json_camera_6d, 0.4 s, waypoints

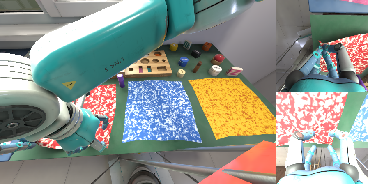R -127 128 271, 2 58 81, 76 52 -38, 51, tips 0 -32 123, 32 0 124, 0 32 123, -32 0 123. L -288 133 240, 0 60 80, -75 -53 39, 3, tips 0 11 120, 4 0 127, 0 -6 128, -2 0 124. Base. Head -22 55. Camera 1104, 0 -57 -82
{"right": {"position": [-0.127, 0.128, 0.271], "rotation": [0.645, -0.628, 0.434, 0.764, 0.519, -0.384], "gripper": 0.051, "thumb": [0.000, -0.032, 0.123], "index": [0.032, 0.000, 0.124], "middle": [0.000, 0.032, 0.123], "ring": [-0.032, 0.000, 0.123]}, "left": {"position": [-0.288, 0.133, 0.240], "rotation": [-0.657, 0.604, -0.451, -0.754, -0.528, 0.392], "gripper": 0.003, "thumb": [0.000, 0.011, 0.120], "index": [0.004, 0.000, 0.127], "middle": [0.000, -0.006, 0.128], "ring": [-0.002, 0.000, 0.124]}, "base": [0.000, 0.000, 0.000], "head": [-0.384, 0.961]}

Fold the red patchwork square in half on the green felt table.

{"right": {"position": [-0.127, 0.132, 0.275], "rotation": [0.645, -0.631, 0.432, 0.764, 0.520, -0.382], "gripper": 0.051, "thumb": [0.000, -0.032, 0.123], "index": [0.031, 0.000, 0.124], "middle": [0.000, 0.032, 0.124], "ring": [-0.032, 0.000, 0.124]}, "left": {"position": [-0.288, 0.133, 0.240], "rotation": [-0.657, 0.604, -0.451, -0.754, -0.528, 0.391], "gripper": 0.000, "thumb": [0.000, -0.016, 0.097], "index": [-0.049, 0.000, 0.066], "middle": [0.000, 0.048, 0.066], "ring": [0.039, 0.000, 0.071]}, "base": [0.000, 0.000, 0.000], "head": [-0.385, 0.958]}
